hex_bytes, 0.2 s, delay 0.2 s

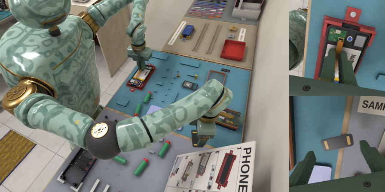R 147 557 274, 0 100 1, -10 1 -100, 80. L -65 577 664, 1 100 -1, 90 -1 -43, 8. Base. Camera 610, -7 77 63, 100 9 0

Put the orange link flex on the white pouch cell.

8008008008008008004537FF80480B800800800E3D800800800
